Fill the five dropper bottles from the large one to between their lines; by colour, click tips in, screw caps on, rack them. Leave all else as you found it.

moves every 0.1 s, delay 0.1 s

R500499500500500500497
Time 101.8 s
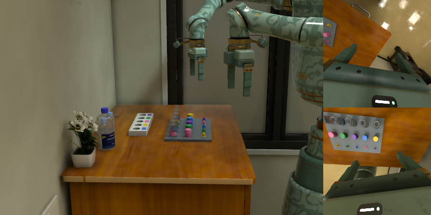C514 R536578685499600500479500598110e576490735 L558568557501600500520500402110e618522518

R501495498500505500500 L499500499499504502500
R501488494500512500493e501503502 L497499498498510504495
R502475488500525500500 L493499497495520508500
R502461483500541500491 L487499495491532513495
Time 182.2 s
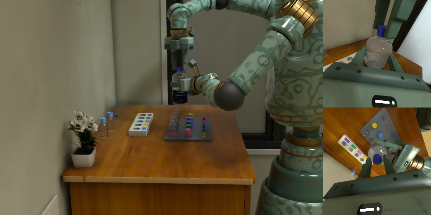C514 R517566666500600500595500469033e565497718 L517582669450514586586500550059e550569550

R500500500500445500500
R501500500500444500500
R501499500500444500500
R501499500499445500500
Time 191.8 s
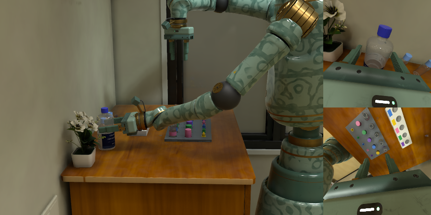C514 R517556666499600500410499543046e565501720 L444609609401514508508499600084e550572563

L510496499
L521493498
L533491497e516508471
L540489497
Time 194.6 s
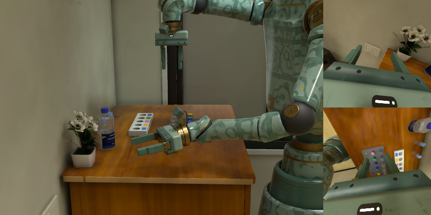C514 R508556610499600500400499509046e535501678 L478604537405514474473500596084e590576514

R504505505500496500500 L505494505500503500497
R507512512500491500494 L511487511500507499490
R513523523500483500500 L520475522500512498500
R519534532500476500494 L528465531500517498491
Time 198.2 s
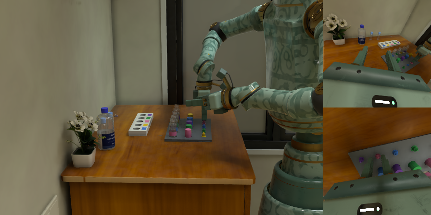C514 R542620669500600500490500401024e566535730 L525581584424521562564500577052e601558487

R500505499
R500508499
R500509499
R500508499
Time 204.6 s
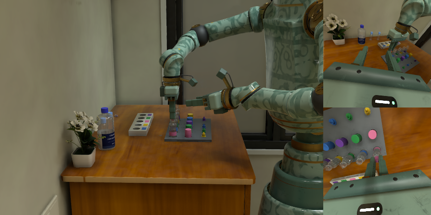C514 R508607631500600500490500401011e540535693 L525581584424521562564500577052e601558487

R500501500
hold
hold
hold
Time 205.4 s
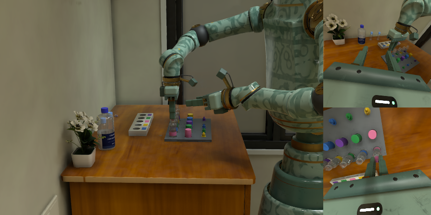C514 R508607631500600500490500401022e540535693 L525581584424521562564500577052e601558487

R500501500
hold
R503497502
R509491507
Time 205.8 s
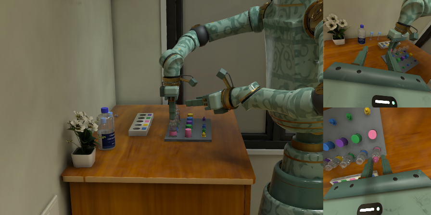C514 R508607631500600500490500401024e540535694 L525581584424521562564500577052e601558487

R519486514
R530486523
R538496529
R543510533
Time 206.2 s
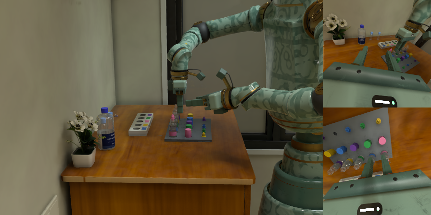C514 R520603640499600500490500401024e545532706 L525581584424521562564500577052e601558487

R544525533
R542536531
R535536525
R524527517
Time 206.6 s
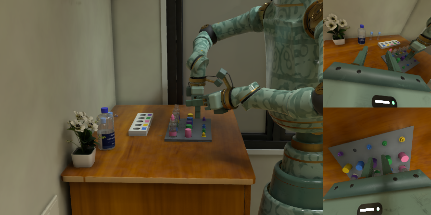C514 R537616653500600500490500401024e555538719 L525581584424521562564500577052e601558487

R514516510
hold
hold
hold
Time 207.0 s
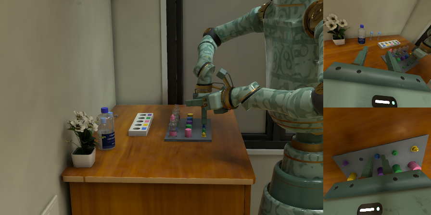C514 R541621655500600500490500401024e558540721 L525581584424521562564500577052e601558487

hold
hold
hold
hold
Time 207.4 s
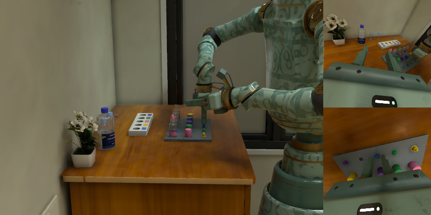C514 R541620655500600500490500401024e558540720 L525581584424521562564500577052e601558487

hold
hold
hold
hold
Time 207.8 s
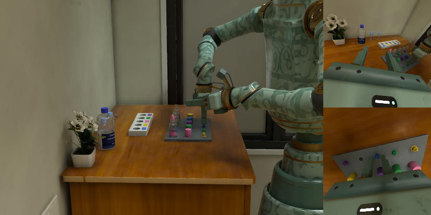C514 R540620655500600500490500401024e558540720 L525581584424521562564500577052e601558487

R500502500
R500504500
R500507500
R500509500
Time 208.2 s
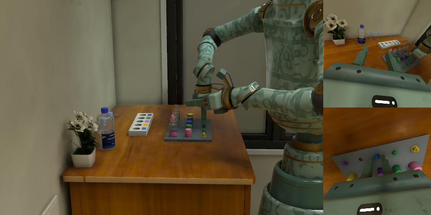C514 R540622655500600500490500401024e558541720 L525581584424521562564500577052e601558487

R500508500
R500506500
hold
hold
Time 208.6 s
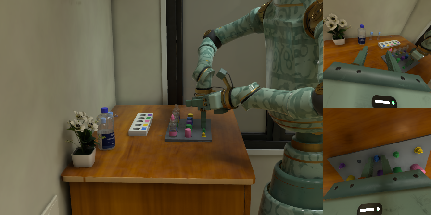C514 R540625655500600500490500401024e558542719 L525581584424521562564500577052e601558487

R501500500500500500485
hold
hold
R500500500500500500497
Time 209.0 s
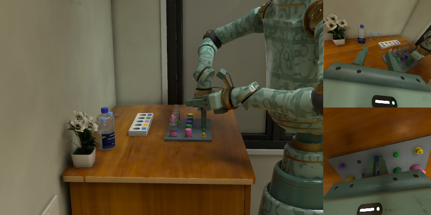C514 R540625655500600500490500401011e558542719 L525581584424521562564500577052e601558487

R500500500500500500497
R500500500500500500497
R500500500500500500497
R500500500500500500497
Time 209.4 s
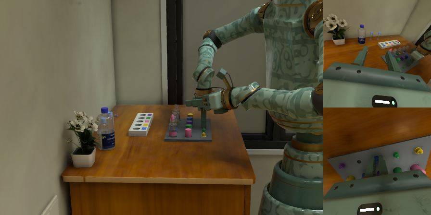C514 R540625655500600500490500401011e558542719 L525581584424521562564500577052e601558487

R500500500500500500497
R500500500500500500497
R500500500500500500497
R500499500500500500497
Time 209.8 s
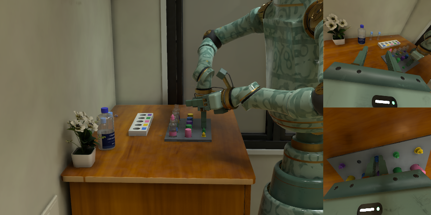C514 R540625655500600500490500401011e558542719 L525581584424521562564500577052e601558487

R500498500500500500497
R501497500500500500497
R501496500500500500497
R500495500500500500497
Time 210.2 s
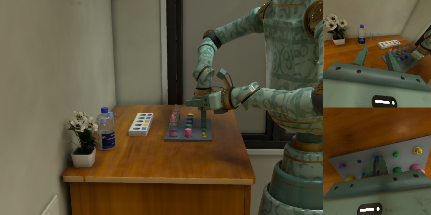C514 R540624655500600500490500401011e558542719 L525581584424521562564500577052e601558487

R500490500500500500497
R499482500500500500497e497488502
R492469498500500500497
R483458494500500500497
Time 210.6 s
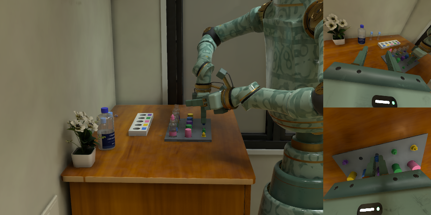C514 R540618655500600500490500401011e557539720 L525581584424521562564500577052e601558487

R468460489500500500497
R454469483500500500504
R447483481
R449494482
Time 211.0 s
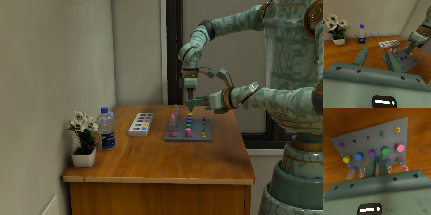C514 R521603649501600500490500401011e549531713 L525581584424521562563500577052e601558487

R461502486
R475506491
R489506496
hold
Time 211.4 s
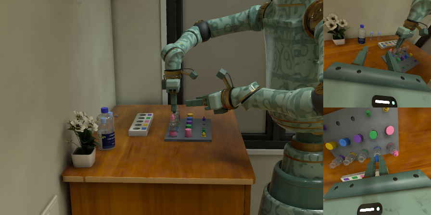C514 R509604644501600500490500401011e544532705 L525581584424521562563500577052e601558487

hold
hold
R500500500
hold
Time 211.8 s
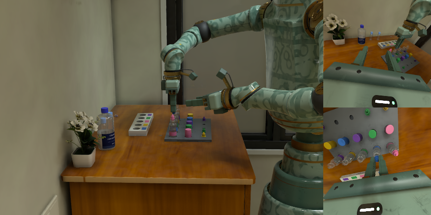C514 R509604644500600500490500401011e544532705 L525581584424521562564500577052e601558487

hold
hold
R501501501
R501503501
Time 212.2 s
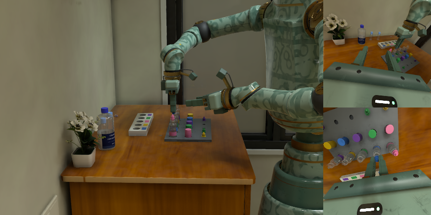C514 R509604644500600500490500401011e544532705 L525581584424521562564500577052e601558487

R500504500
R500504500
hold
R501501500
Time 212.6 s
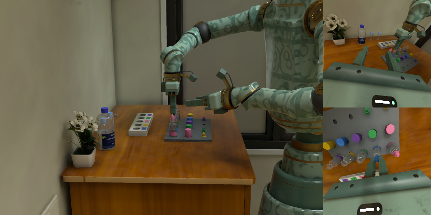C514 R509606645500600500490500401011e544533705 L525581584424521562564500577052e601558487

hold
hold
R500502500
R500505500
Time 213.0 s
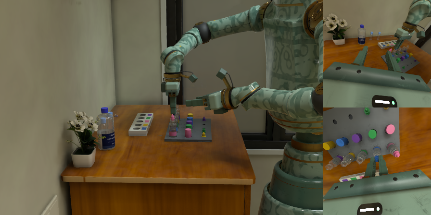C514 R509607644500600500490500401011e544533705 L525581584424521562564500577052e601557487

R500508500
R501511501
R501514501
R501515501
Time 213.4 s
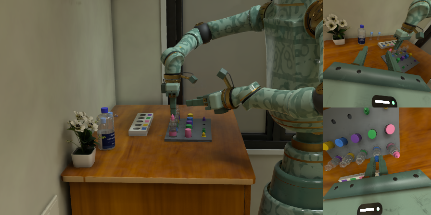C514 R509607644500600499490499401011e544534704 L525581584424521562564500577052e601557487

hold
hold
R501511502
R501507502
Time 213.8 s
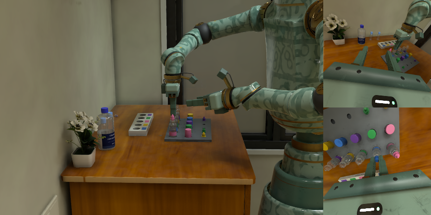C514 R509608644499600500490500401011e544534704 L525581584424521562564500577052e601558487

R501504502
R501501501
R501500501
hold
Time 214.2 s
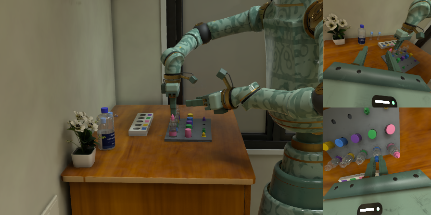C514 R509607644500600499490499401011e544534705 L525581584424521562563500577052e601558487

hold
R500500500
R500500500501500500513
hold
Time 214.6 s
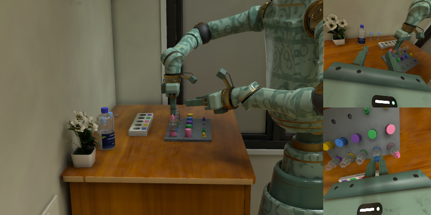C514 R509608644500600500490500401023e544534705 L525581584424521562564500577052e601557487

R500500500500500500500
hold
R501498500
R506493500
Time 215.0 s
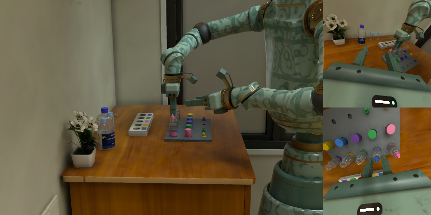C514 R509607644500600500490500401024e544534705 L525581584424521562564500577052e601557487

R512487499
R522486498
R532490497
R538503497
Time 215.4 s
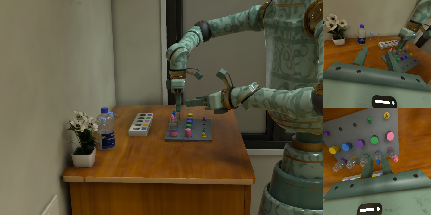C514 R518602643500600500490500401024e546531708 L525581584424521562564500577052e601557487

R540517497
R540531497
R537539496
R527533497
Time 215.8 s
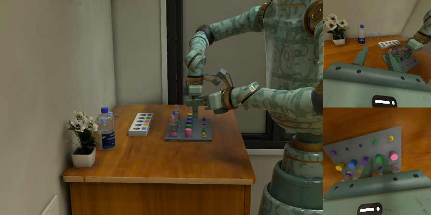C514 R535614642500600500490500401024e549539710 L525581584424521562564500577052e601558487

R517520498e503510498
R509509500
R503503500
hold
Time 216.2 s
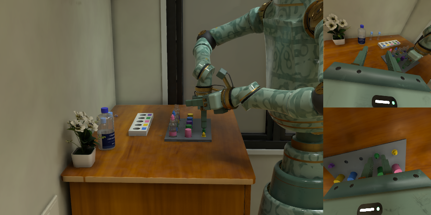C514 R539620641500600500490500401024e550542709 L525581584424521562564500577052e601557487

hold
hold
hold
hold
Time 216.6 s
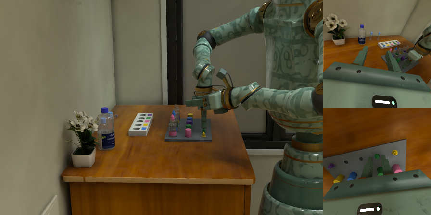C514 R539620641500600500490500401024e550542709 L525581584424521562564500577052e601557487

R500502500
R500505500
R500507501
R500509501
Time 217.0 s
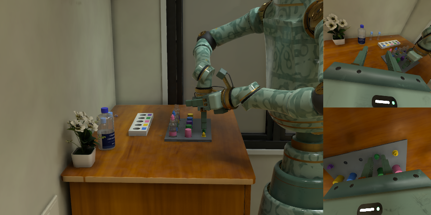C514 R539622642500600500490500401024e550543709 L525581584424521562564500577052e601557487

R500508500
R501506500
hold
hold
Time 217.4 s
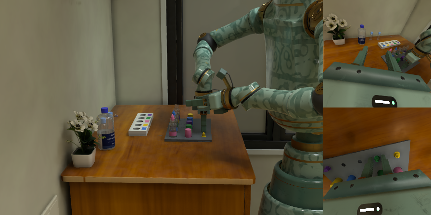C514 R539625642500600500490500401024e551545708 L525581584424521562564500577052e601557487

R500500500500500500485
hold
hold
R500500500500500500496
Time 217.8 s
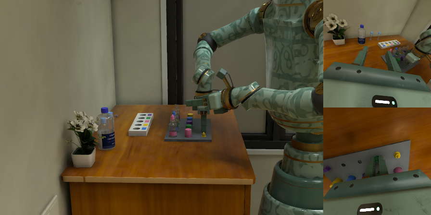C514 R539625642500600500490500401011e551545708 L525581584424521562564500577052e601557487

hold
hold
hold
hold
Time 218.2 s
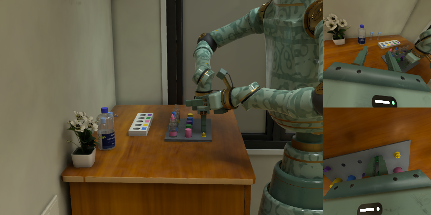C514 R539625642500600500490500401010e551545708 L525581584424521562564500577052e601557487

R500498500
R500497500
R500496500
R501495500
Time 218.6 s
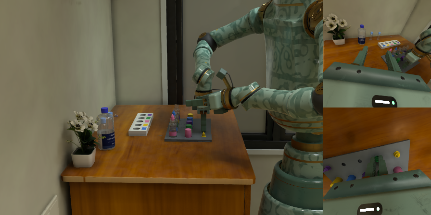C514 R539624642500600500490500401010e550544708 L525581584424521562564500577052e601557487

R501490500
R499482501
R493468504
R484458509
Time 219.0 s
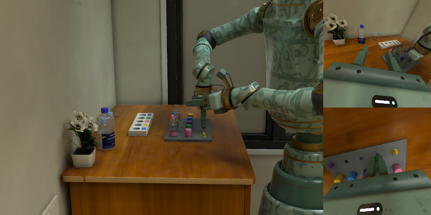C514 R538616642500600500490500401010e550540710 L525581584424521562564500577052e601557487

R470460516
R458469524
R452482528
R452494527
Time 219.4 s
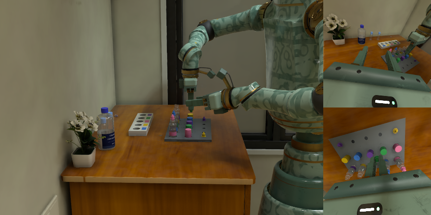C514 R522602652501600500490500401010e550530716 L525581584424521562564500577052e601557487

R463503520
R478507513
R490505506
hold
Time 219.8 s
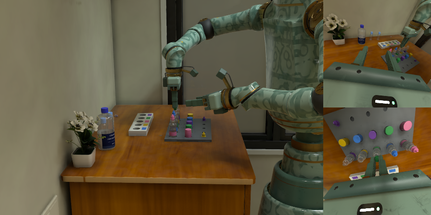C514 R511604658501600500490500401010e550530715 L525581584424521562563500577052e601557487

hold
hold
hold
hold
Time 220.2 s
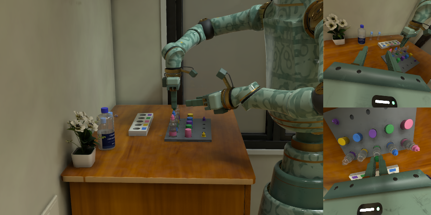C514 R510604658500600500490500401010e550530715 L525581584424521562564500577052e601557487

hold
R501502500
R502505500
R501505500
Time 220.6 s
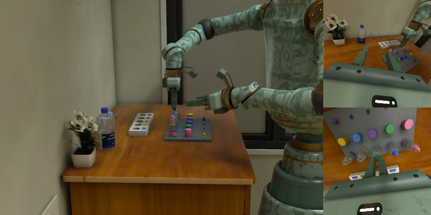C514 R511605658500600500490500401010e550530715 L525581584424521562564500577052e601557487

R501504500
R501503500
hold
hold
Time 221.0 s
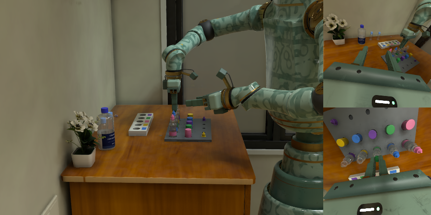C514 R511606658500600500490500401010e550531715 L525581584424521562564500577052e601557487

hold
R500502500
R500505500
R501508500
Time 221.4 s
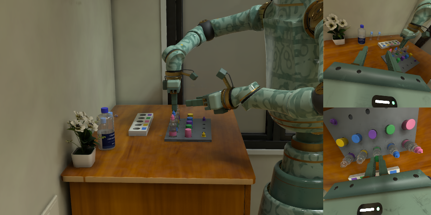C514 R511607658500600500490500401010e550531715 L525581584424521562564500577052e601557487

R501512501
R501515501
R501516501
R502516501
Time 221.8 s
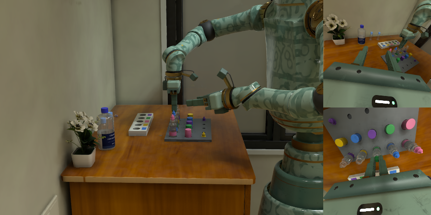C514 R510607658499600500490500401011e550532714 L525581584424521562564500577052e601557487

R502514502
R502511502
R502508501
R501504501
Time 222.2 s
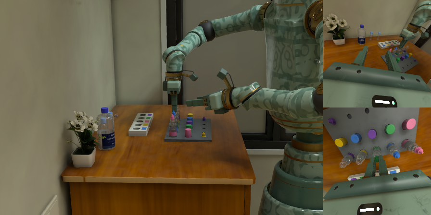C514 R511608658499600500490500401011e550532715 L525581584424521562564500577052e601558487

R501501501
hold
hold
R500500500
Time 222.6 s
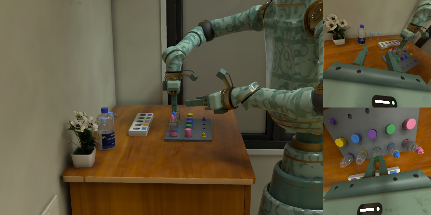C514 R511607658500600500490500401011e550532715 L525581584424521562563500577052e601558487

hold
hold
R501500500
R501500500500500500513
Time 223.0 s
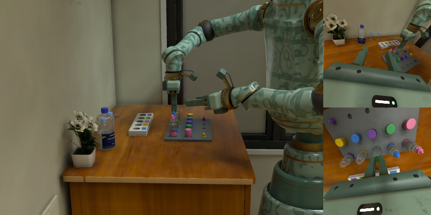C514 R510607658500600500490500401011e550532715 L525581584424521562564500577052e601557487

hold
R501499500
R505494496
R510488490
